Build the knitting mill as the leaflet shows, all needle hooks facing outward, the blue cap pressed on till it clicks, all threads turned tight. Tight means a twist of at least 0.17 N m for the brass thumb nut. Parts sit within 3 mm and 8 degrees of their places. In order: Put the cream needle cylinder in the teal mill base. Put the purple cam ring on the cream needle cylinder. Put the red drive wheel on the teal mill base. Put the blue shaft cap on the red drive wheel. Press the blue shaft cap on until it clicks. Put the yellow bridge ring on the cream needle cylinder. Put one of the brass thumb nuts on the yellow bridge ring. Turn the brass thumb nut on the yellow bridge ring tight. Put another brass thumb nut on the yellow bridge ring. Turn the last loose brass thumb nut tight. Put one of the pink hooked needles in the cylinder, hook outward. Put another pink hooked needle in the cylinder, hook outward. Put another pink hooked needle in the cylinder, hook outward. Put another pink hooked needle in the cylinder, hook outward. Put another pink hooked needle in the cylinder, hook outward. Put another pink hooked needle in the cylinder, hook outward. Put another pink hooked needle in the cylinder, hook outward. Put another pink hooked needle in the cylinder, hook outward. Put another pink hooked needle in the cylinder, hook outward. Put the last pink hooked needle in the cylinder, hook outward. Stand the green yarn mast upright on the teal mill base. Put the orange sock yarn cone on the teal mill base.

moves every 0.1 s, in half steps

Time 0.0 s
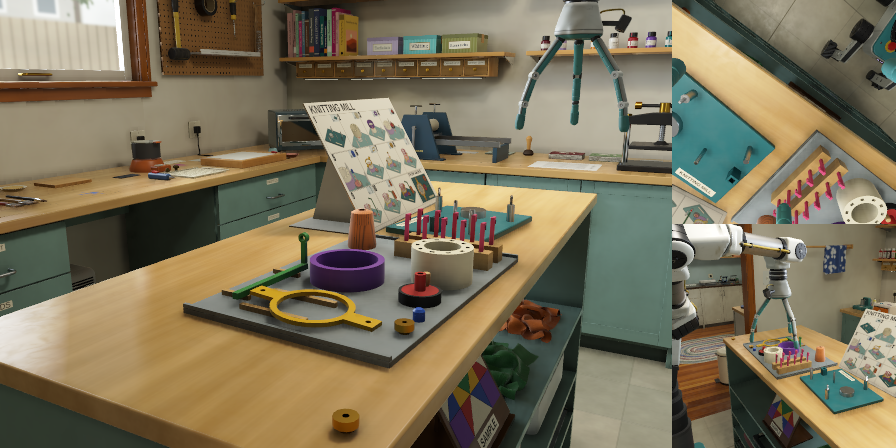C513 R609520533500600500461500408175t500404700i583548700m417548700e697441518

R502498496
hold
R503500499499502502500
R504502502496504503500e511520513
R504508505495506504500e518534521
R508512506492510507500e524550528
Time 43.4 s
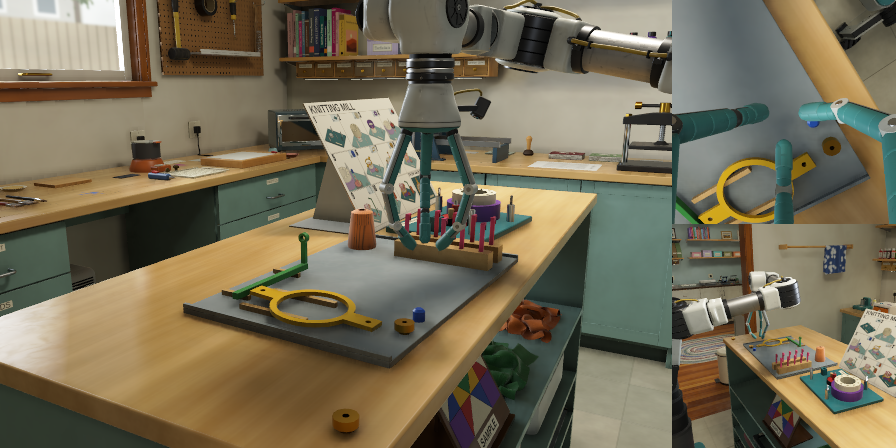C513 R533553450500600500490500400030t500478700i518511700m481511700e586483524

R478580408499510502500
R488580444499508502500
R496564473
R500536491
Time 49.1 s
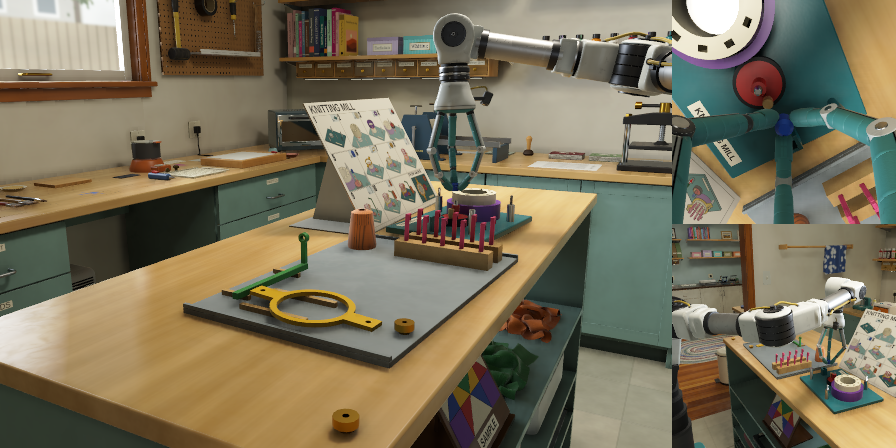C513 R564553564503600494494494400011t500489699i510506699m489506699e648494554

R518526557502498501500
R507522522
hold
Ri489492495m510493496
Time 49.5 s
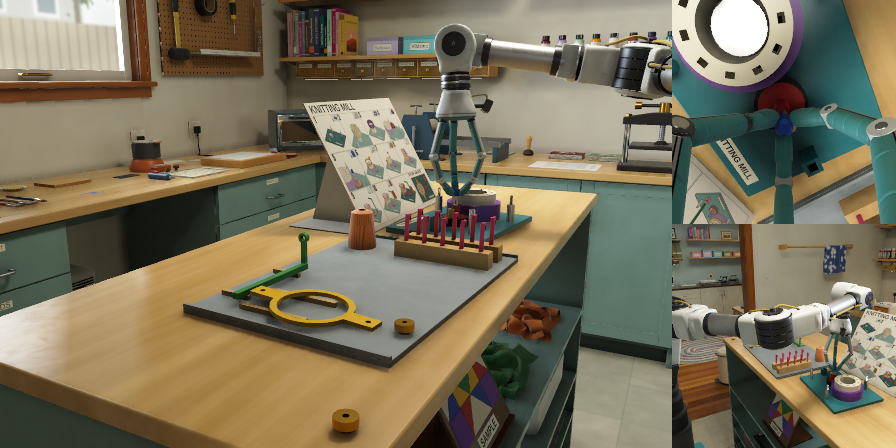C513 R565556569503600494495494400011t500489699i510506699m489506699e650496554

R502498496
hold
hold
R502498496
R502502496
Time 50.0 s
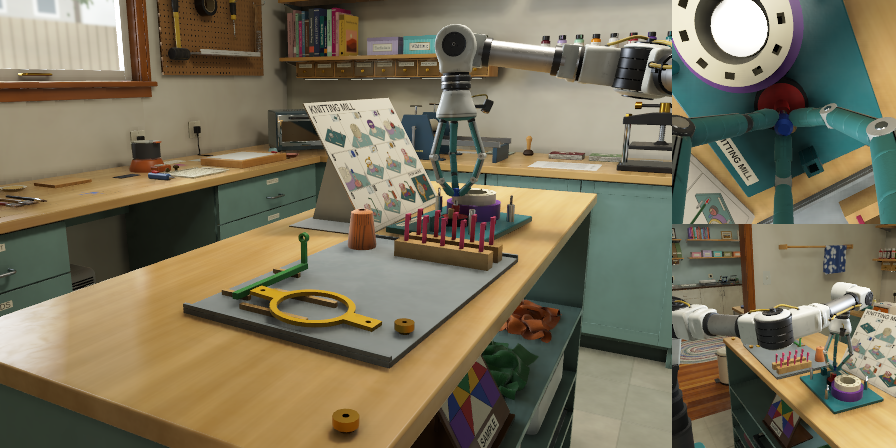C513 R566556569503600494495495400011t500488699i510506699m489506699e650496554

R502506496499502502500
R502508496
R502508496
R502508496
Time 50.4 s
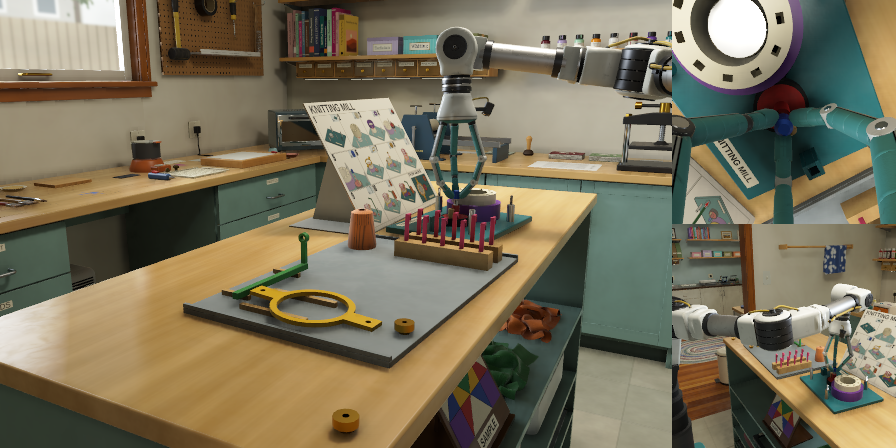C513 R566558569502600494494494400011t500488699i510506699m489506699e651496554

R502508496e504498500
R502508496
R502506496
R502506496
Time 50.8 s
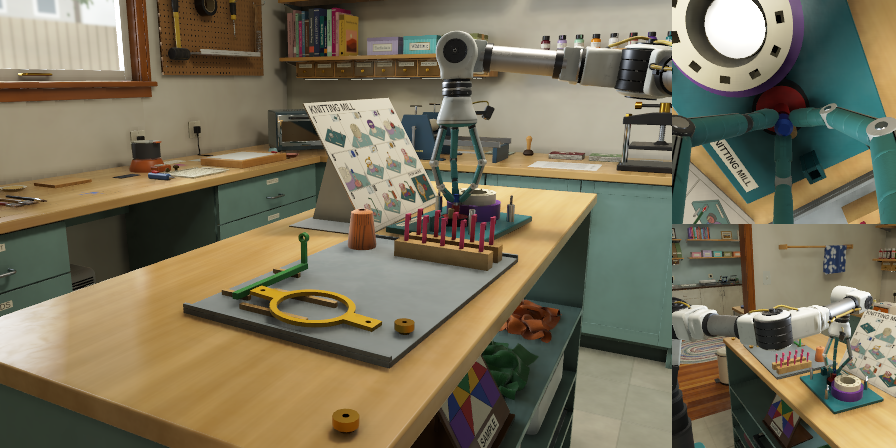C513 R566560569502600494494494400011t500488699i510506699m489506699e651496554

R502504496
hold
R501500498
hold
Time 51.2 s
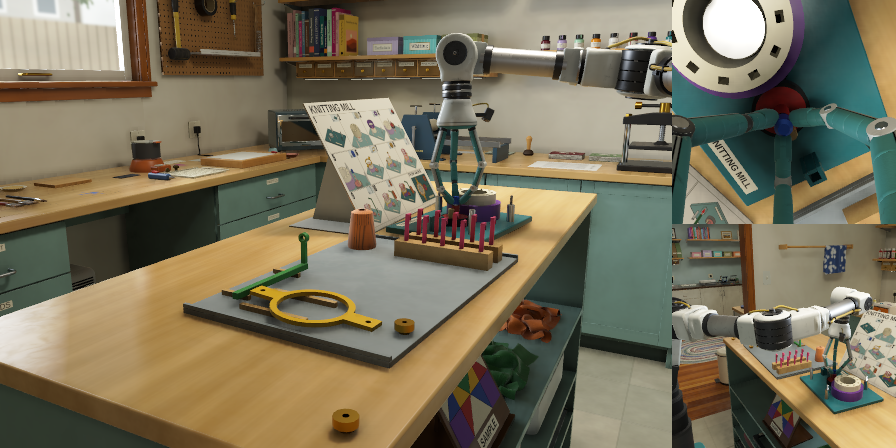C513 R566561569502600494494494400011t500488699i510506699m489505699e651496554

hold
hold
Rt500504499i495496498m506497498
Rt500499500i499500500m500500501
Ri501500500m499500500
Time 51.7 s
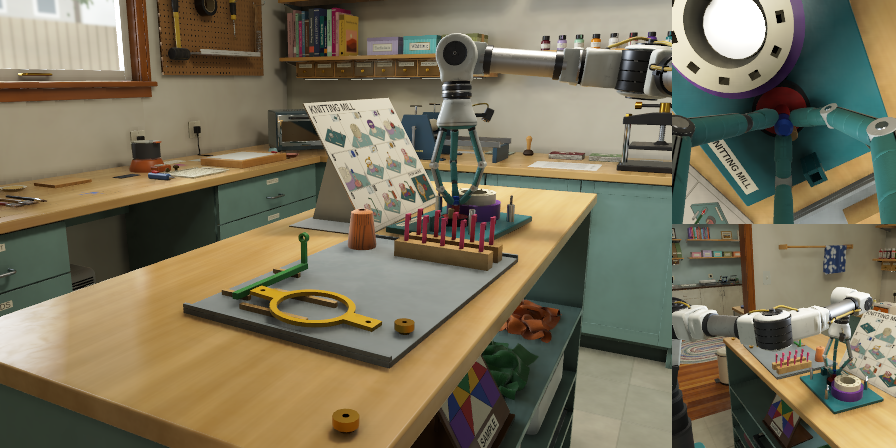C513 R566561569502600494494494400012t500488699i510506699m488506699e651496554

Rt500498500i501501500m499500500
Rt500498500i502501500m498501499
Rt500497500i502501500
Rt500498500m498501500
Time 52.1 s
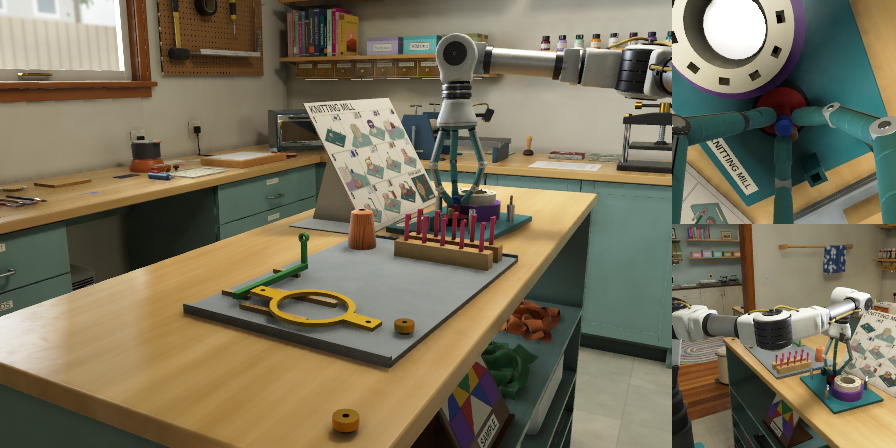C513 R566561569502600494494494400017t500485699i512508699m486507699e651496554

Ri502501500
R500486496505500503500t500499500
R501466494512500504500i502500500m500501500
R501458494513500505500i501500500
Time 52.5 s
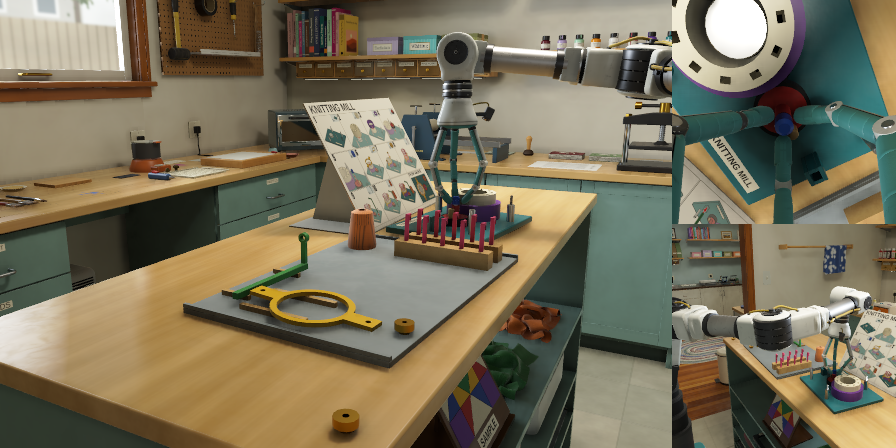C513 R566559569501600496494496400020t500483699i514508699m485508699e652496554

hold
R502484496
R501494498502500501500
hold
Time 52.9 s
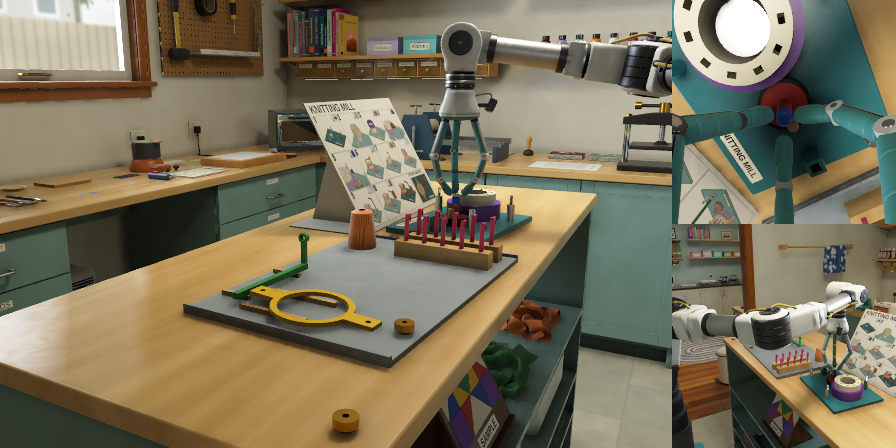C513 R566556569500600500494500400021t500483699i515508699m486508699e653495554

Rt500504500i496498500m504498500
hold
Rt500504500i496498500
Rt500504500i496498500m504498500
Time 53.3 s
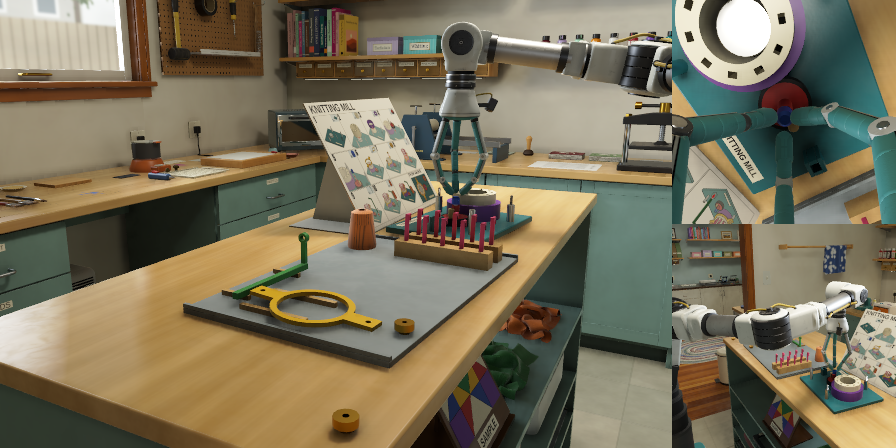C513 R566556569500600501494500400013t500487699i511506699m489507699e653495554

Rt500504500i496498500m504498500
Rt500504500i496498500m504498500
Rt500504500i496497500m504498500
Rt500504500i496497500m504498500
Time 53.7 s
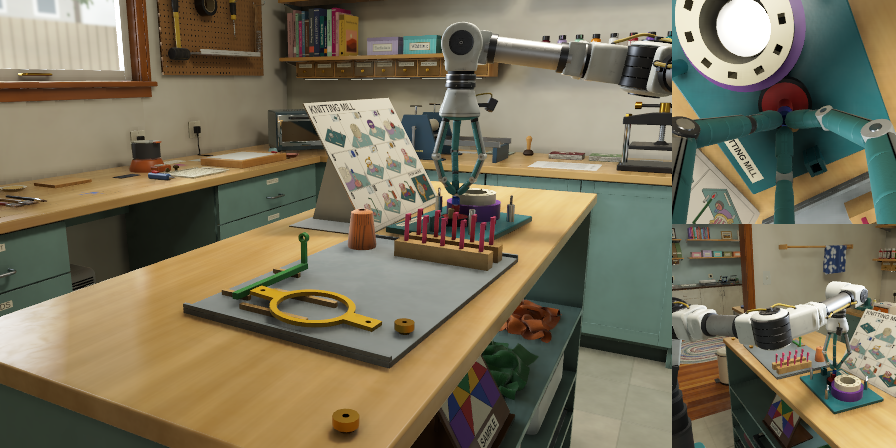C513 R566556569500600500494500400003t500492699i507504699m493504699e653495554

Rt500504500i496497500m504497500
Rt500501500i499499500m500499500
Rt500505498i493496497m506496497
hold
R502498496
R502502496
R502506496
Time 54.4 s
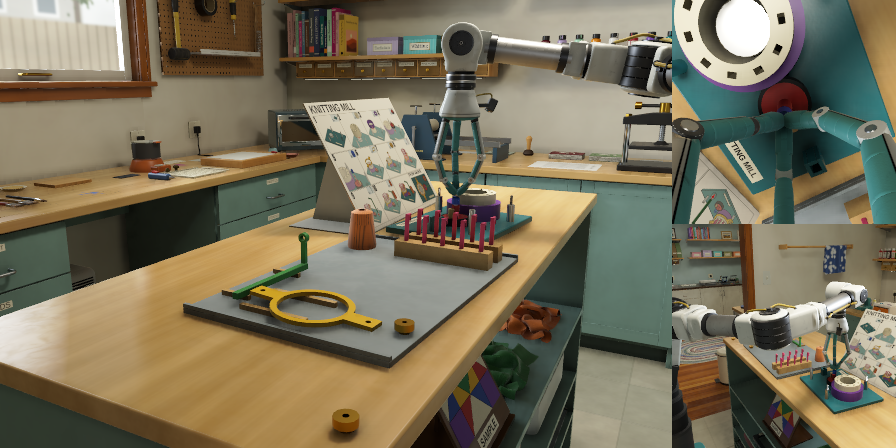C513 R566556569500600500494500400000t500494699i505503700m495503699e653495554

R502508496
R501508498
R501508498
R501512498
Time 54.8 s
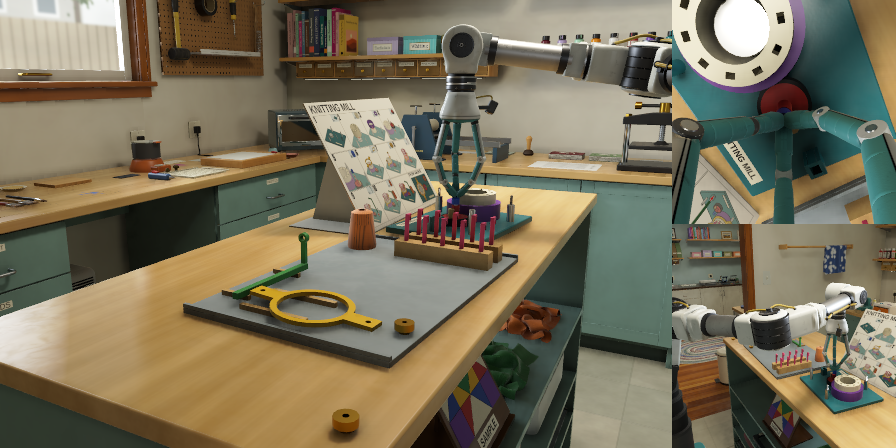C513 R566557569500600501494500400000t500494699i505503700m495503699e653495554

R501516498
R501516498
Rt500507498i490495497m509495498
Ri489494496m509495497
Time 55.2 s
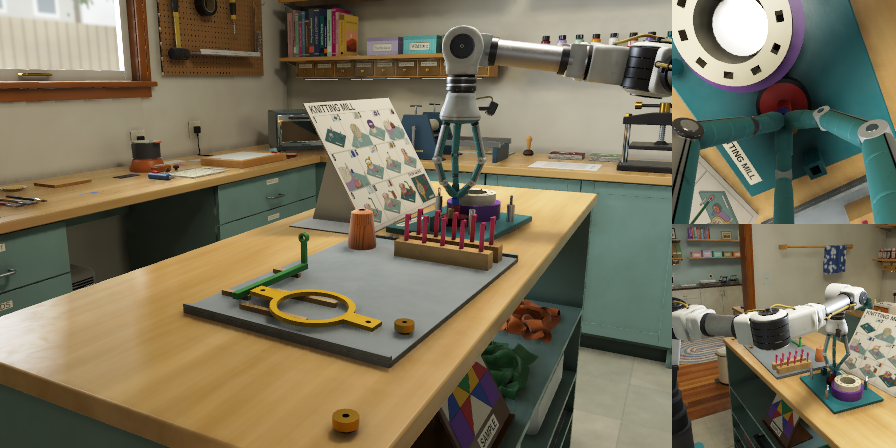C513 R566557569499600501494500400000t500494699i506503699m496502698e653496554

hold
hold
R500494500t500501499i495498498m503498499
R498476495t500475503i519511503m480512504
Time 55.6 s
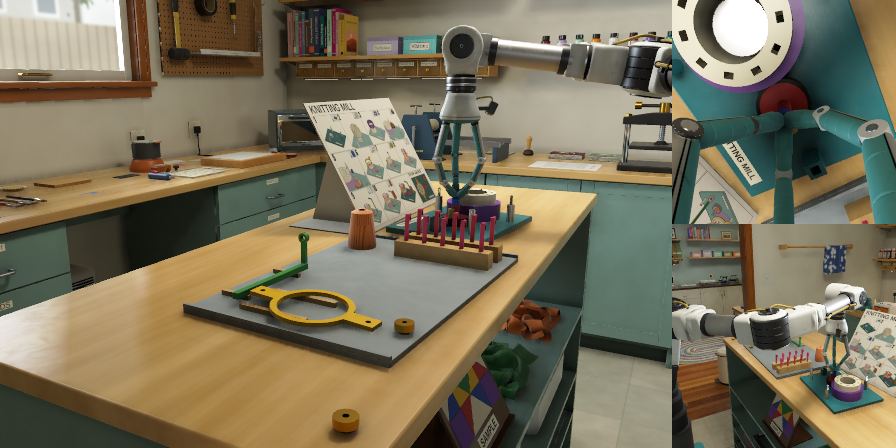C513 R566557569500600500494500400000t500493699i506503699m496503698e653496554

R487462473t500450502i543526502m455526503
R472452445500502500500t500443500i553531500m446531500
R461460419502504501500t500461497
R453474408t500483498
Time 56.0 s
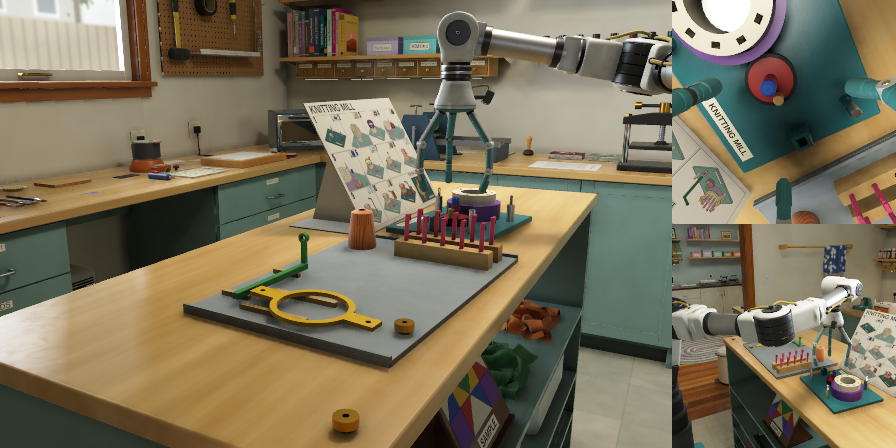C513 R561551561500600501492501400122t500432700i558533700m442534700e650494554

R451486404502506501500e457490496
R451492404m499501500e449488494
R450494406500506500500e446488492
R451496404500506500500e444494491
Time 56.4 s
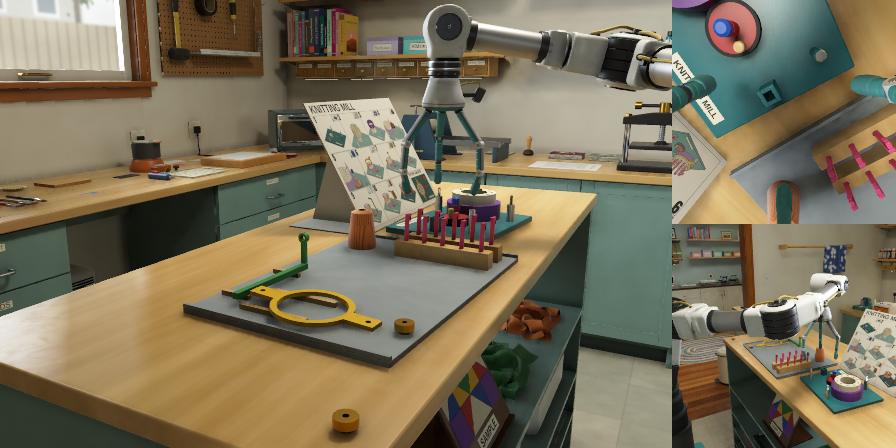C513 R552550546500600502490501401127t500430700i560535700m439535699e642492553

R451498404499508502500e446494490
R451498404499508502500
R451498407499508502500
R452498405499508502500
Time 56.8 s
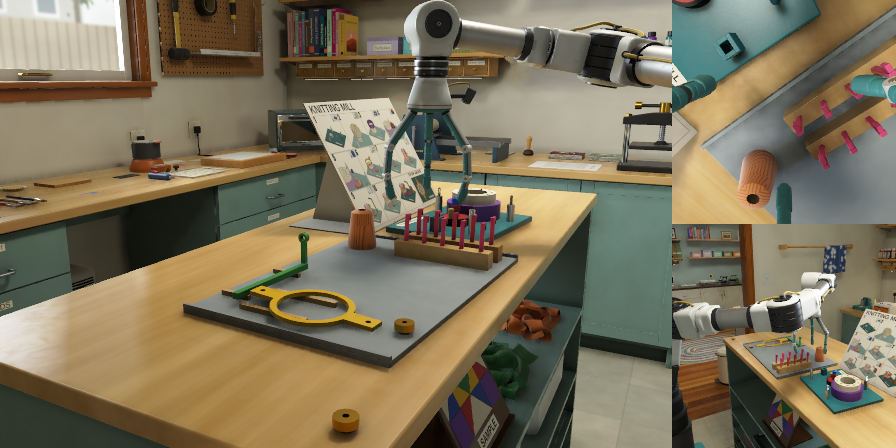C513 R544550531499600501485501401127t500430700i560535700m439535699e632490551

R451498404499508502500
R451498404499508502500
R451496404502508501500
R450498406502508501500
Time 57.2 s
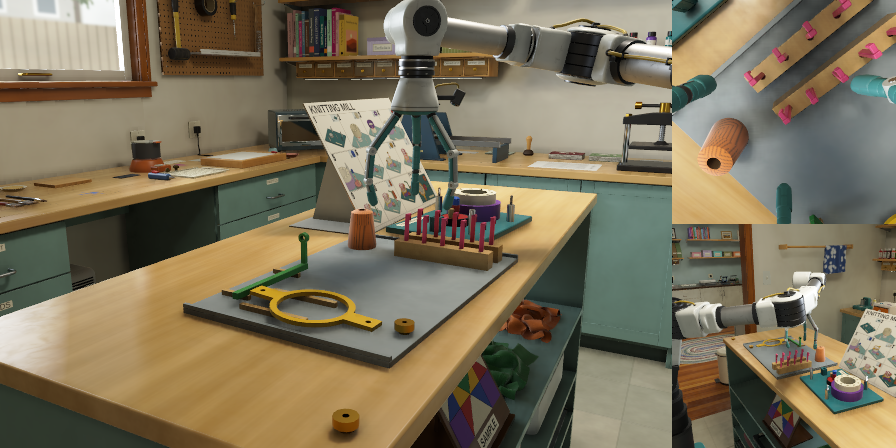C513 R536550516499600502480502402127t500430700i560535700m439535699e620489547

R450496406501508503500e429490468
R450498406499508502500e433488465
R452496405499508502500
R452498405499508502500
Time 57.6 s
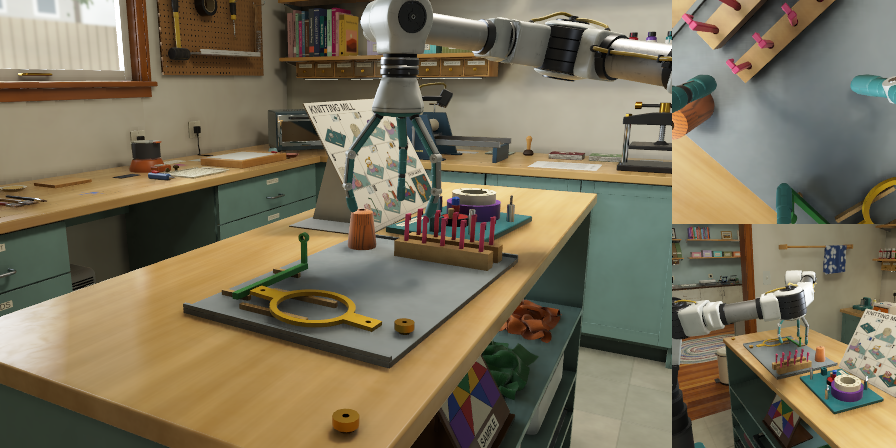C513 R527550501498600502476501403127t500430700i560535700m439535699e608487542

R452498405501508503500
R450500406501508503500
R451498404501508503500
R451498404499508502500
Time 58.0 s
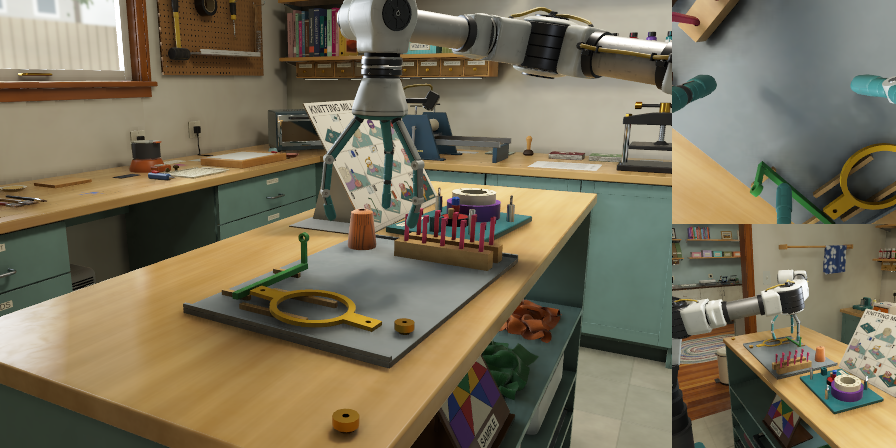C513 R520550488497600503472502404127t500430700i560535700m439535699e596486534

R451496404499508502500
R450498406499508502500
R451498404501508503500
R452498405
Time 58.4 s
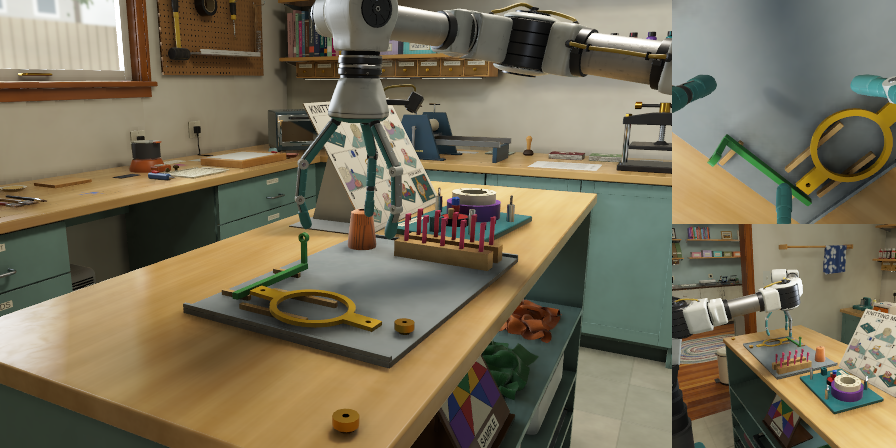C513 R510550471497600503467501406127t500430700i560535700m439535699e585485523

R452502405501506503500
R451506407501506503500
R452518410499506502500
R455532413499506502500
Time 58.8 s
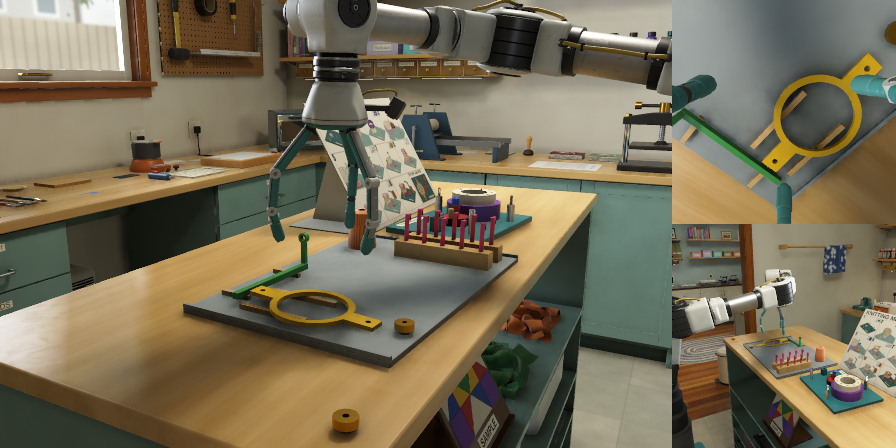C513 R502552456496600503464501407127t500430700i560535700m439535699e575485511

R462552426500506500500
R470568441
R482568461501504503500
R490558479
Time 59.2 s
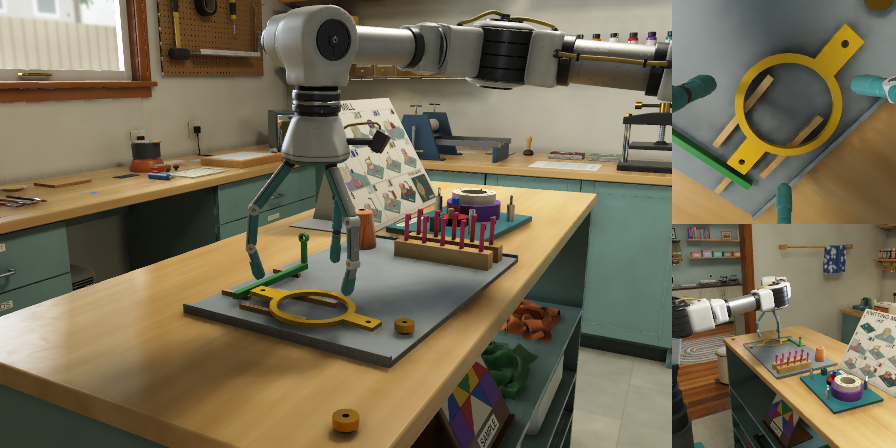C513 R497562447497600503461502408127t500430700i560535700m439535699e569490502

R497534492
R502516496
hold
hold
hold
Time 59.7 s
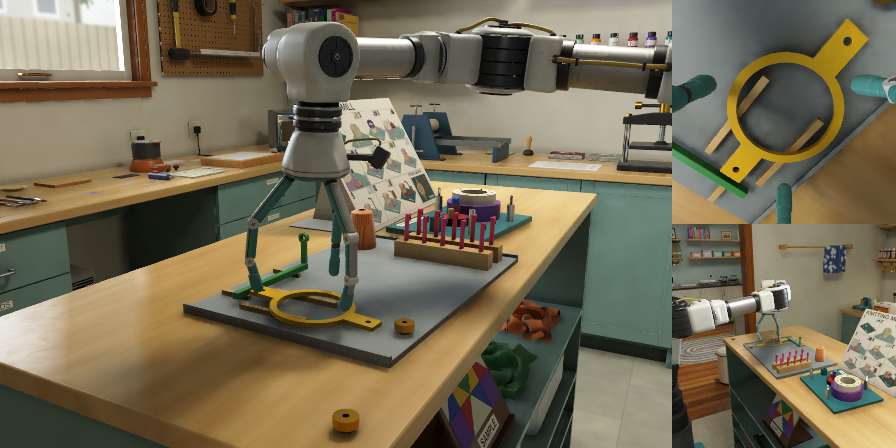C513 R496566447496600503461501408127t500430700i560535700m439535699e568493502

R502512496
R502526496
R502536496
R501536498
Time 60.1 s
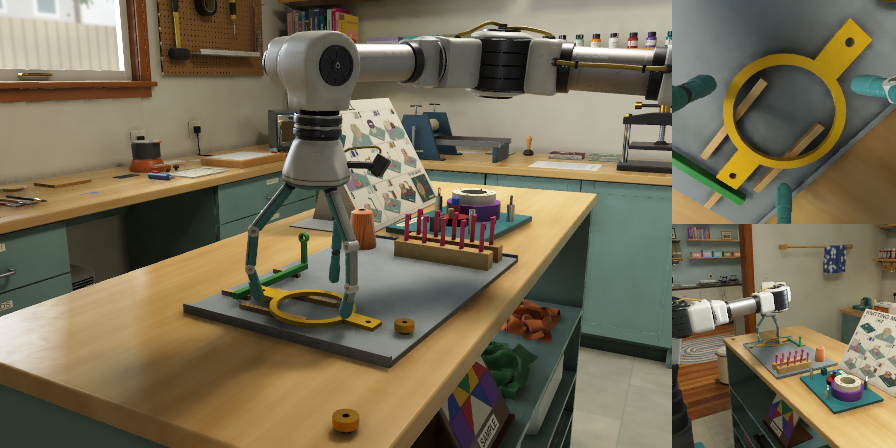C513 R496569447495600503461501408127t500430700i560535700m439535699e568494502

R501524498
hold
R502502496
Rt500502500i498499500m503498500
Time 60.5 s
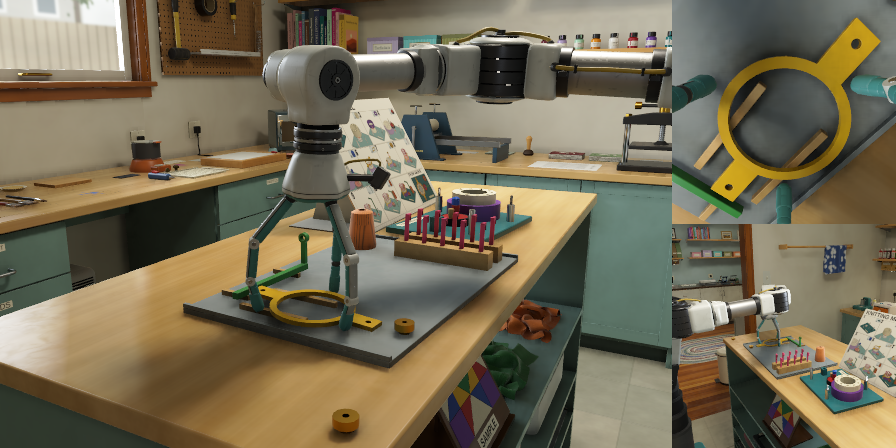C513 R496572447495600503461501408127t500430700i560535700m439535699e568496502

Rt500504500i496498500m505497500
Rt500505500i496498500
R501498498500500500500t500505500i496498500m505497500
Rt500505500i496498500m505497500
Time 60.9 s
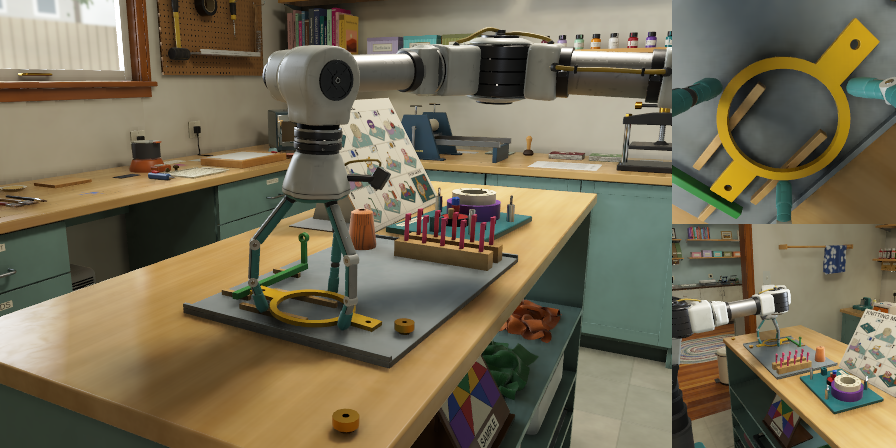C513 R496572447496600503461501408116t500436700i556533700m444532699e568496502

Rt500505500i496497500m505497500
Rt500505500i496497500m501499500
Rt500505500i496497500
Rt500502500i497498500m505497501
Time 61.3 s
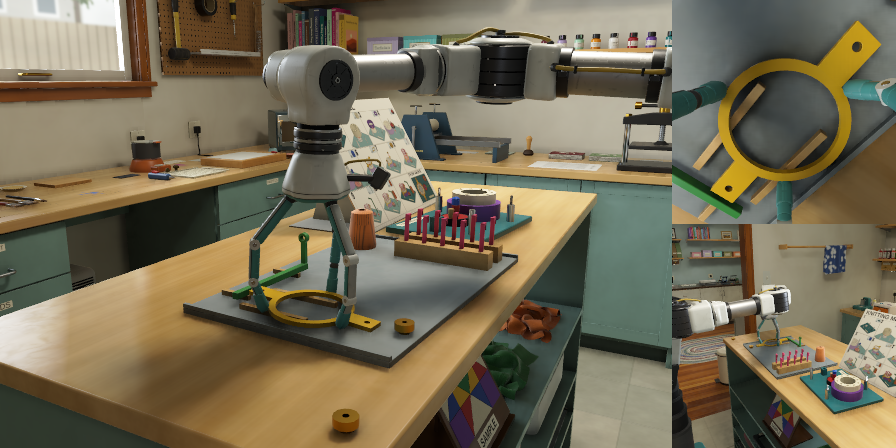C513 R496572447496600503461501408110t500440700i553531699m445532699e568496502

Rt500507500i490494500m513492500
Rt500512500i482490500m520488500
Rt500514499i480489499m521487499
hold
Ri481490499m521487499
Rm520487499
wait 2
R503480499
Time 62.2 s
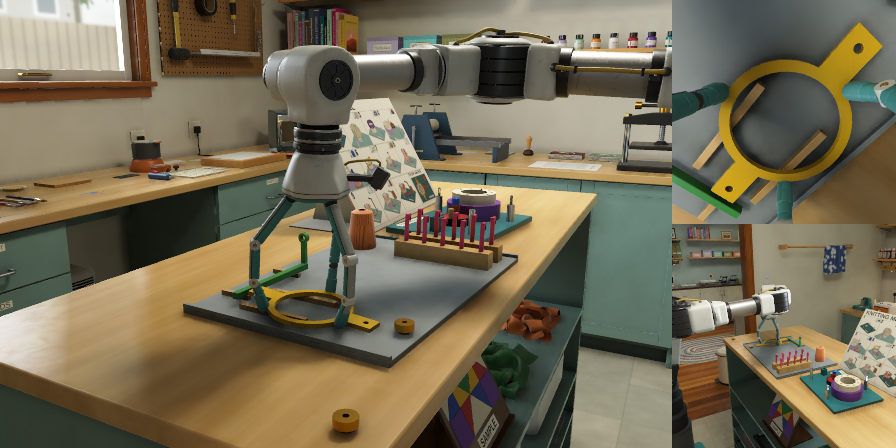C513 R496572447495600503461501408107t500443699i552531699m446532699e568496502

R504456502
R510418514
R522392532t500512500m522489499
R541392564501502498500
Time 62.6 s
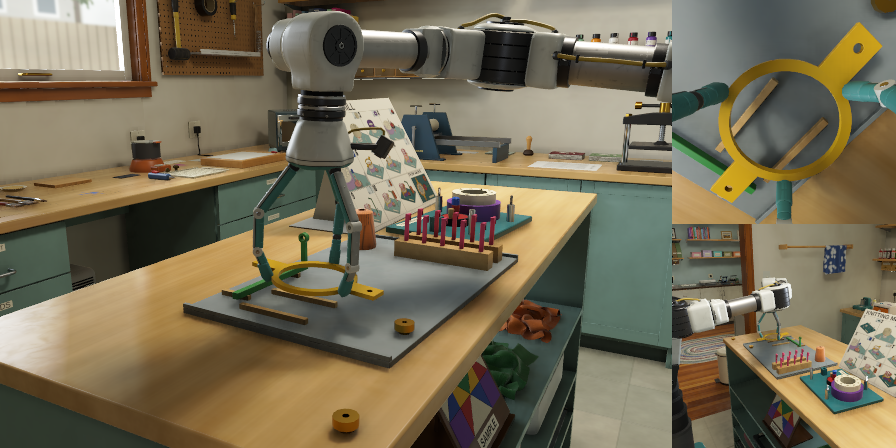C513 R498560450495600503461501408107t500442699i552531699m447531699e570491504

R557410595499502497500e560456583
R570442620e577472603
R577468633
R582486637499502497500
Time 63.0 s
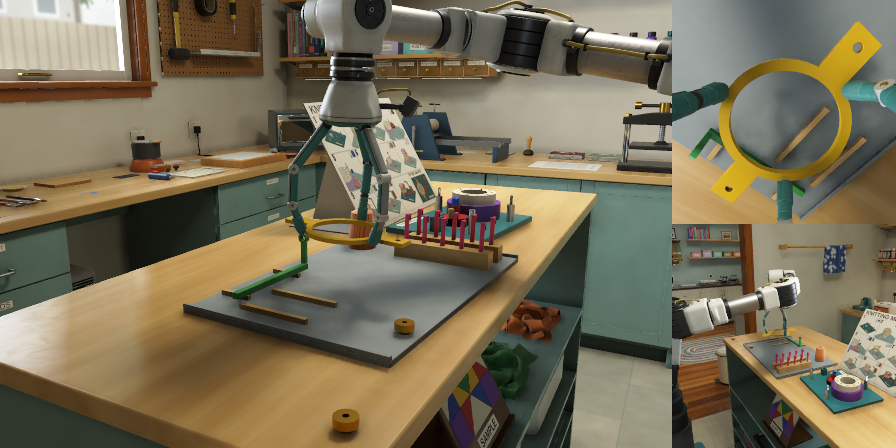C513 R509551469496600502460501408107t500442699i552530699m447532699e581485519

R584494638
R584496638499502497500
R584498638499502497500i480491499
R582498637
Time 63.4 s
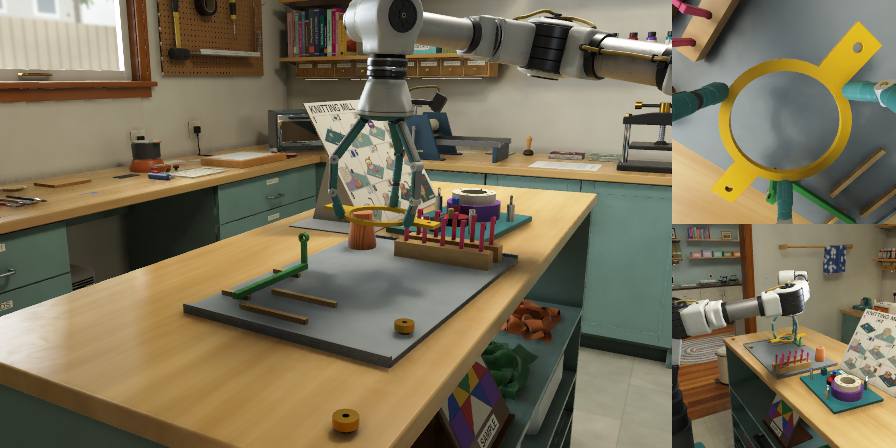C513 R523551492497600501459500409107t500442699i552531699m447532699e599487536

R582498637499502497500
R582498637499502497500e613512561
R584496638e615510553
R584496638499502497500e612512545
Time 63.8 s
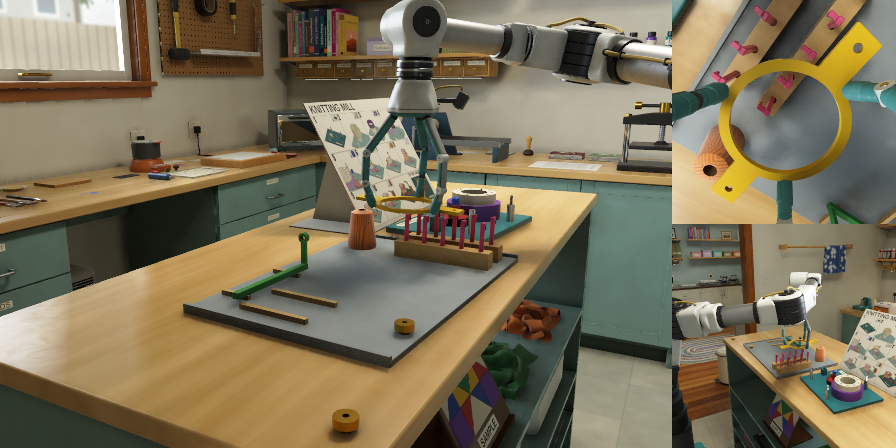C513 R537551515498600500458500409107t500442699i552531699m447531699e618489547

R585496636499502497500e611514538
R583498636
R582498637502502496500
R582498637502502496500
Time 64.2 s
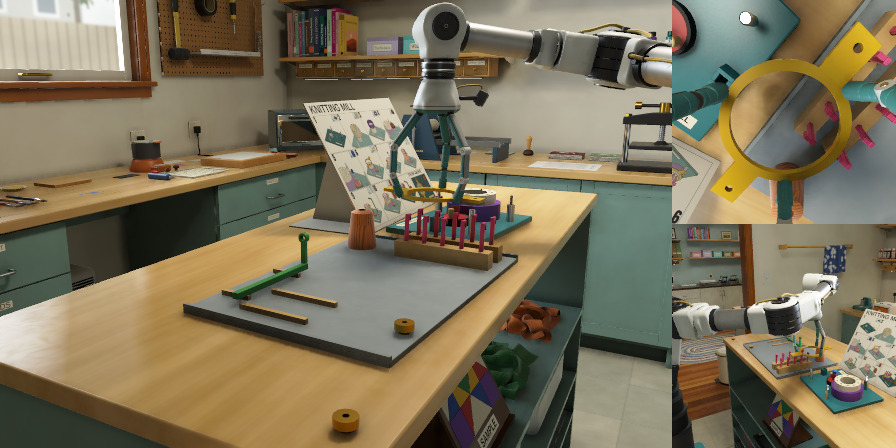C513 R549551535499600500458499409107t500442699i552531699m447531699e636491552

R582496637501504498500
R584496638
R584496638501502498500m521490499
R584498638
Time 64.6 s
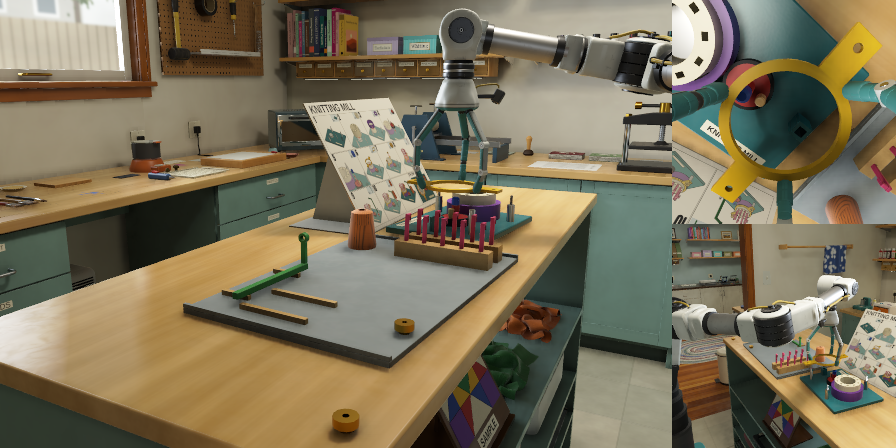C513 R564551561500600499456499410107t500442699i552531699m447532699e650494554

R582498637501502498500
R580504632501502498500e545506501
R573510619e534506500
R552520586e525504500
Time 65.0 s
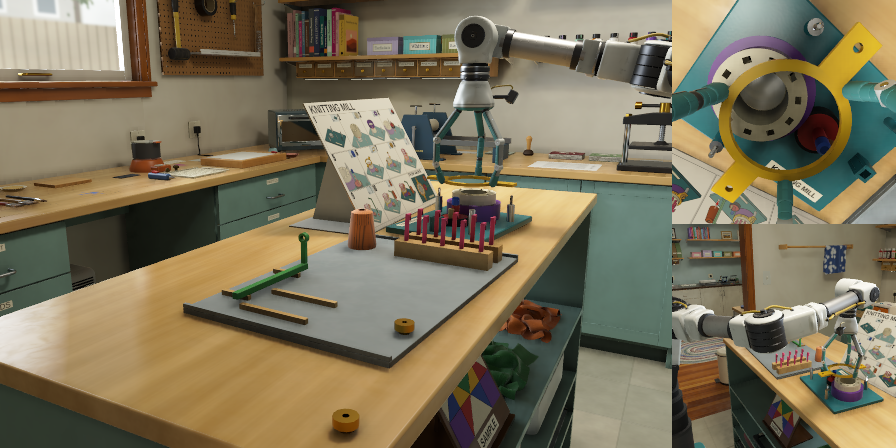C513 R577552583501600499455499410107t500442699i552531699m447532699e659495554

R530526550
R513520518
hold
hold
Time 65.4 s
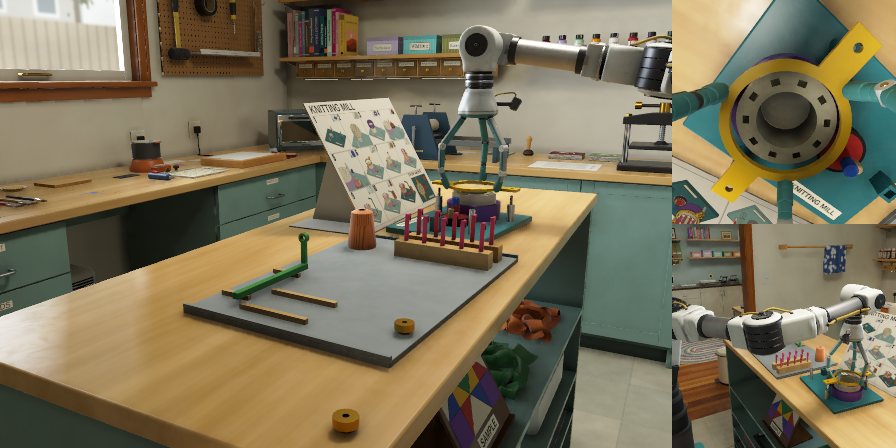C513 R579556588501600499455500410107t500442699i552531699m447532699e661496554

hold
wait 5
R500498496
R500502496499502502500
R500506496
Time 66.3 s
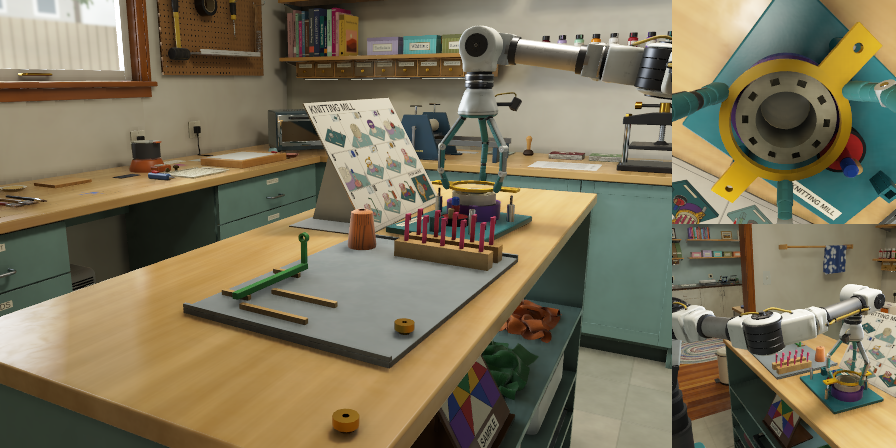C513 R579556587501600500455500411107t500442699i552531699m447532699e661496554

R500506496i480492499m522490499
R502506496
R502506496
R502508496
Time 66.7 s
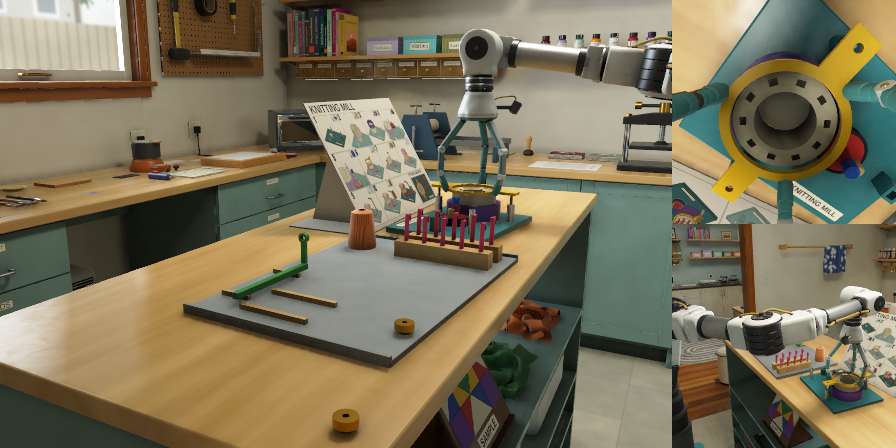C513 R579558587500600499455499411107t500443699i552531699m447532699e661496554

R502508496
R502510496
R500510496
R501510498
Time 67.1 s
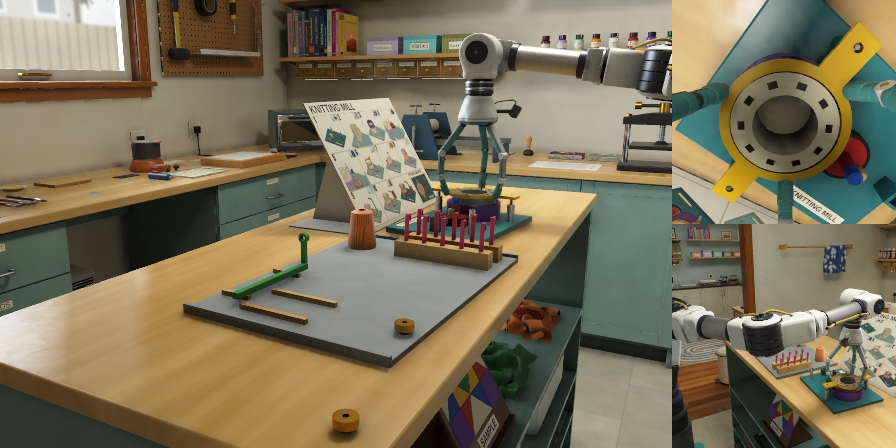C513 R579559587500600499455499411107t500442699i552531699m447532699e662497554

R501510498m521491499
R502510496
R502510496
R502508496
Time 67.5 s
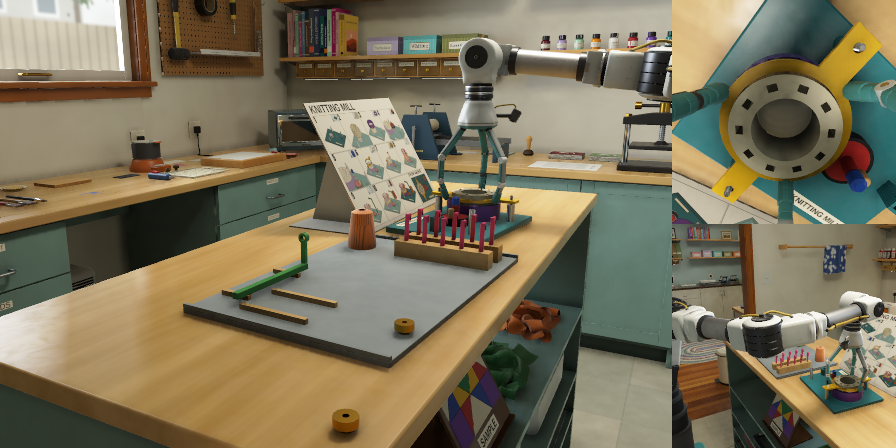C513 R579562587500600499455499411107t500443699i552531699m447532699e662497554

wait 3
Rt499508500i485494500m516492500
Rt500503500i495498500m505497500
Rt500499500i501500500m499500500
Rt500499500i501501500m499501500
Rt500498500i501501500m499501500
Rt500498500i502501500m498501500
Rt500493500i505503500m495503500
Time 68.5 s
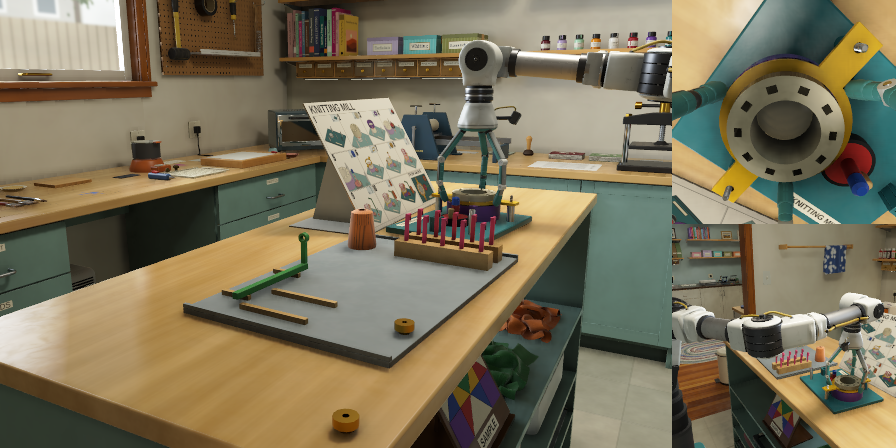C513 R579563587500600499455499411112t500440699i554532699m445533699e662498554

Rt500491500i506503500m494503500
Ri503501500m497501500
Rt500497500i501500500m500499500
R500494496m501498500
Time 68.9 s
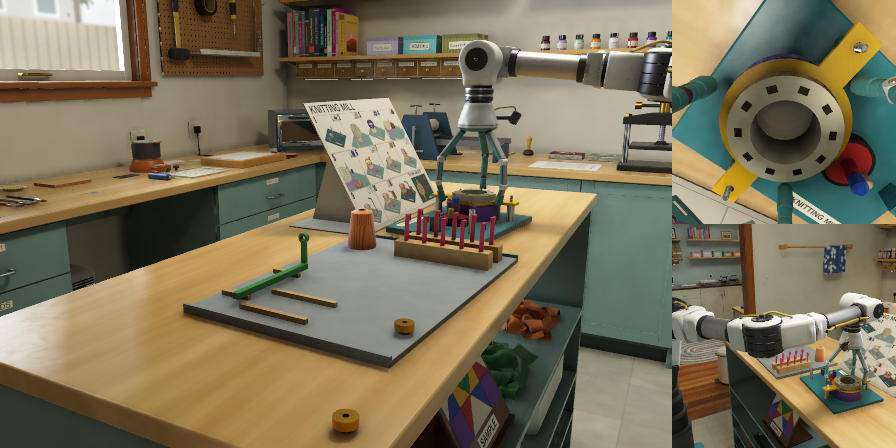C513 R579563587500600499455499411125t500431699i559535699m440535699e662498554

R500480496
R499462493500498500500t500504500i498498500m503498500
R491438470500492500500t500509500i493495500m507496500
R481426441500484500500t500513500i490494500m511493500
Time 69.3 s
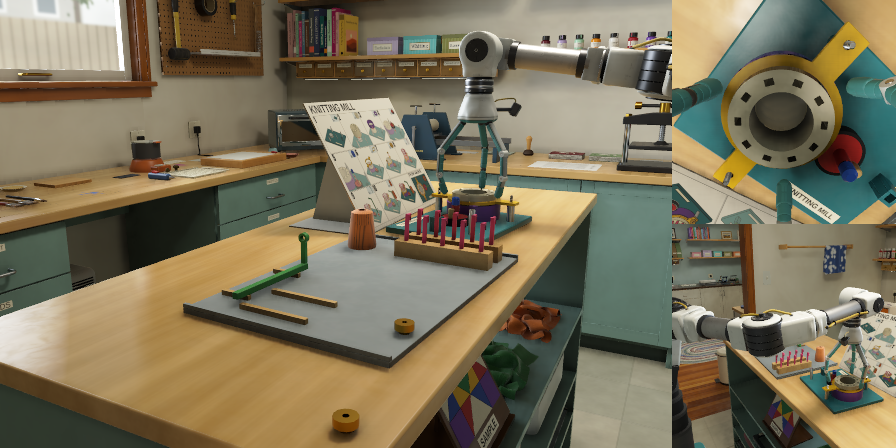C513 R578557585500600499457499410113t500438699i555531699m445532699e662497554

R468436402500474500500t500513500i489494500m511493500
R460456373500466500500t500513500i489494500m511494500
R455478357500460500500t500512500i489494500m511494500
R451490351500454500500t500512500i490494500m511494500e468490501
